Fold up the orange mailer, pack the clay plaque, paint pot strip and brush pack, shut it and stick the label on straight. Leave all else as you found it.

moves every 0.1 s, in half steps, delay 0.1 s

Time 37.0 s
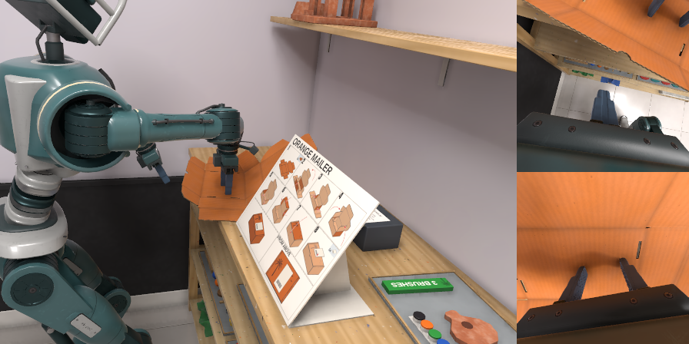C522 R485650571501600500528500404059e483575499 L435651581545588513528500404000e354594624

hold
hold
L506462518501504504510
L511426536499510508508
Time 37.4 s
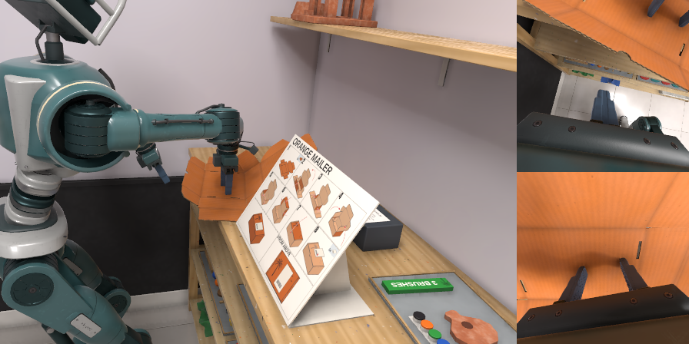C522 R485650571501600500528500404059e483576499 L435651581545589513528500404000e354594624

L520412549498512511500
L531424557498512511505
L547450567498512511500
L560478575498514511506
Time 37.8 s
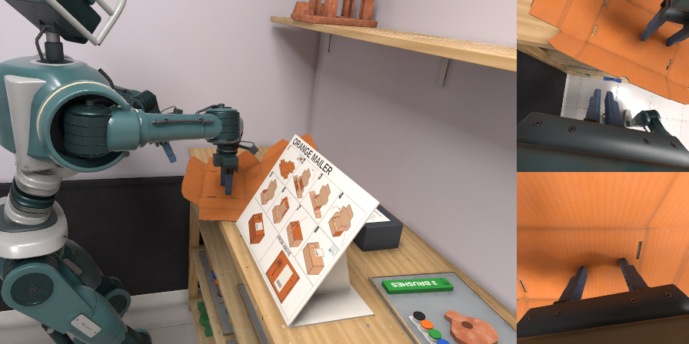C522 R485650571501600500528500404059e483576499 L440633592539592509520501402011e353584626

L569496576498514511500e547492504
L572500577499514513504
L572502577499512513500
L570510575498512511500
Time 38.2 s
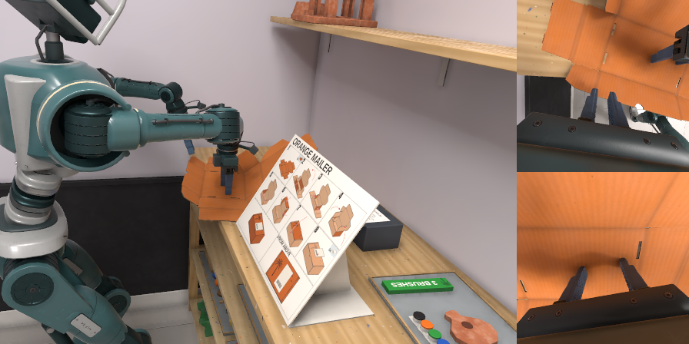C522 R485650571501600500528500404059e483575499 L456631609531595503509500400019e366583627

L572528567499508508500
L572548557501506504500
L571564548
L563570541
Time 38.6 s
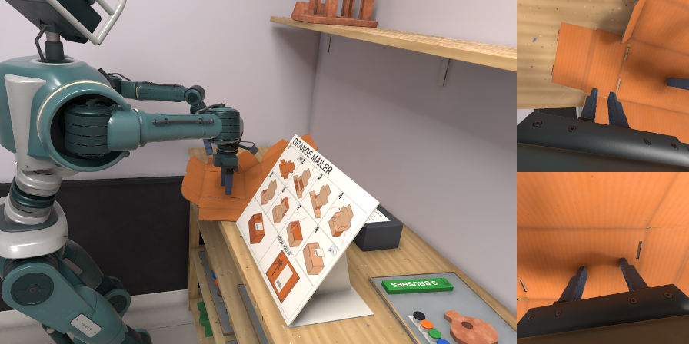C522 R485650571501600500528500404059e483575499 L469637620527596500504499400019e377585625

L540558525
R492522499 L517538510
R497506500500500500500 L502528503
R500492500 L500526503
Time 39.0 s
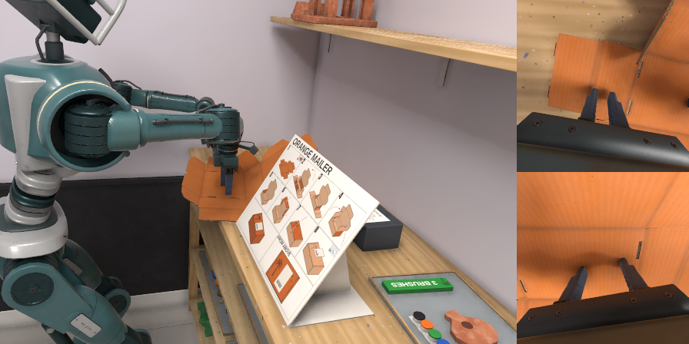C522 R485650571501600500528500404060e483575499 L476647624528596501504500400019e385590622

R500488500 L498522501
R500490500500500500500 L497520500500498500500
R500500503 L483520497498492501500
R498502504 L468520496500484503500e470498509
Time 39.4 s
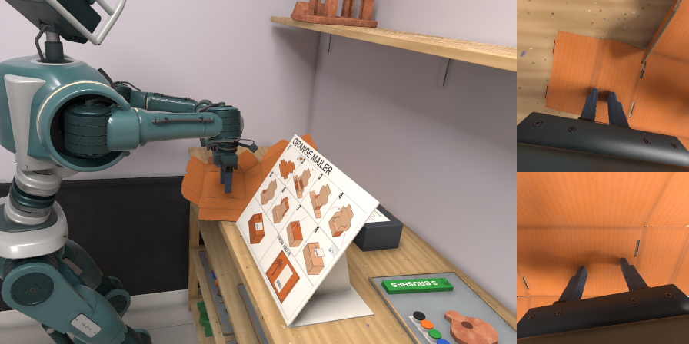C522 R485649571501600500527500404060e483575499 L476649624529596501505500400019e385591621

R495502503 L452520495500480503500
R493500505 L447520494501480504500
R495500506 L448520493499482506500
R495502506 L450520491499482506500
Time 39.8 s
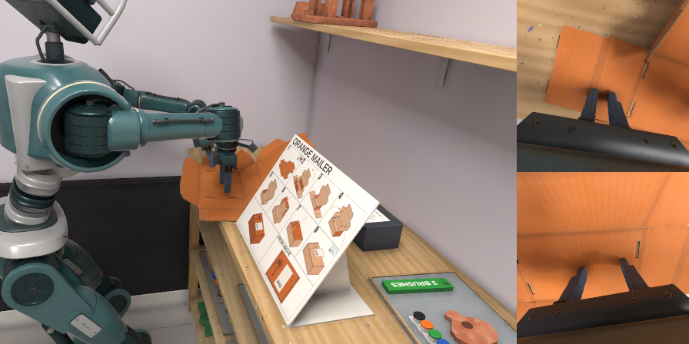C522 R484649572501600500527500404060e483575499 L469649623529596505518500402019e378590624

R495502503 L449520490499480506500
R497500502 L451520490499482506500
L465518493499488506500
hold
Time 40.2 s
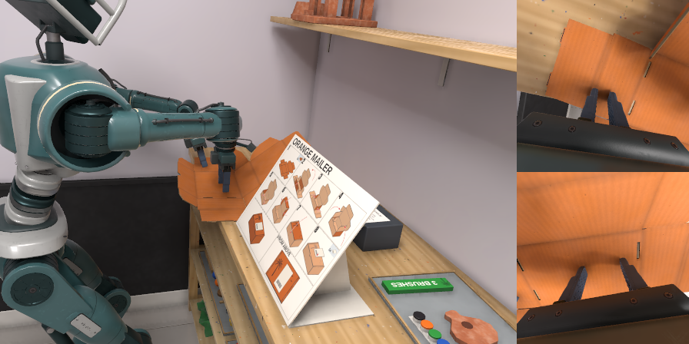C522 R483649572501600500527500404060e482575500 L461649622528596508530499405019e371590625

hold
hold
R501512502
R501522502
R498522501 L492518499
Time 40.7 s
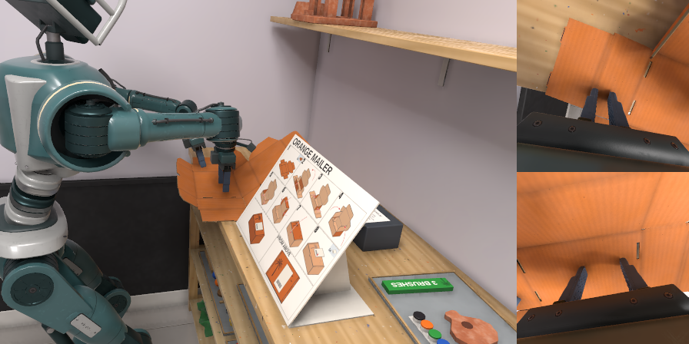C522 R483650573501600500527500404060e482576500 L461649621527596509531500405019e370590625

R501518502
R509518506500494500500
R517518510500488500500
R525518514500486500500
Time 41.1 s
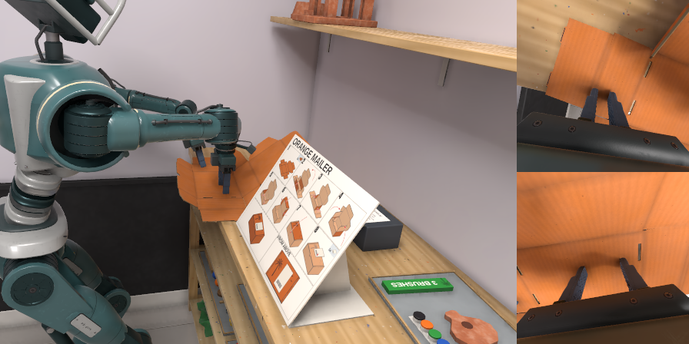C522 R483650573501600500528500404059e482576501 L460649621528596509531500405019e370590625

R529518516500486500500
R530518515500486497500
R528518515500486497500
R521518509
